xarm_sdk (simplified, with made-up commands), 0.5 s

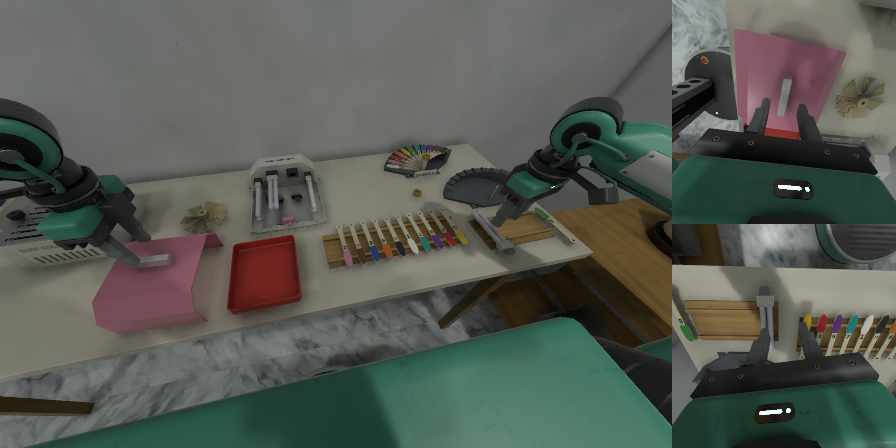R 388 -463 111, 1 0 -100, -21 98 0, 43. L 433 293 147, 0 0 -100, 100 -6 0, 40. Base. Head -12 49. Camera 129 -17 482, 64 -13 -75, -20 -98 0
right.set_servo_cartesian([388.3, -462.7, 110.6, 179.9, 0.6, -168.0])
right.set_gripper_position(331)
left.set_servo_cartesian([433.2, 292.9, 147.1, -179.8, -0.1, 86.8])
left.set_gripper_position(310)
base.move(0.0, 0.0, 0.0)
head.move(-11.6, 48.8)

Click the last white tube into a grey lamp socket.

right.set_servo_cartesian([367.2, -499.5, 68.1, 180.0, 0.4, -179.3])
left.set_servo_cartesian([433.4, 293.0, 147.0, -179.7, 0.0, 86.8])
base.move(-0.2, 0.0, 0.0)
head.move(-11.4, 48.7)
